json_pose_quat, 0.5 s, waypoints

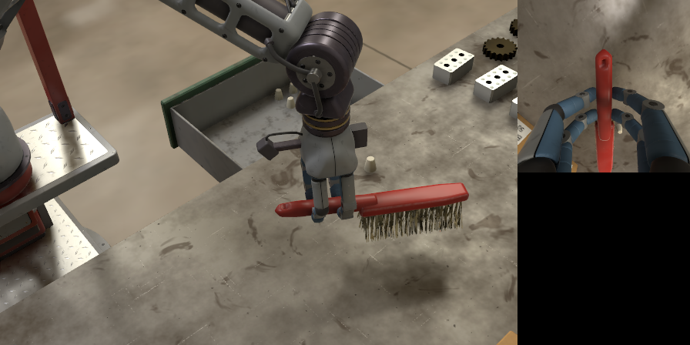R 839 342 981, 1 1 -100, -87 49 0, 15, tips 18 -15 146, 18 17 146, -18 16 146, -18 -15 146. Camera 1297 -83 1644, -60 41 -69, 62 78 -8
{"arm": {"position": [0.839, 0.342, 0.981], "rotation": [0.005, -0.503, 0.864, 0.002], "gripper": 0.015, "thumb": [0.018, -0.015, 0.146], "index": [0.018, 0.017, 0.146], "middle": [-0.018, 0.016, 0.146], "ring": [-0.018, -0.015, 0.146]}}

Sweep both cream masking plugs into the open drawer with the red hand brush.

{"arm": {"position": [0.894, 0.373, 0.983], "rotation": [0.010, -0.643, 0.766, 0.005], "gripper": 0.001, "thumb": [0.018, 0.009, 0.135], "index": [0.018, -0.016, 0.128], "middle": [-0.018, -0.016, 0.128], "ring": [-0.018, 0.016, 0.129]}}
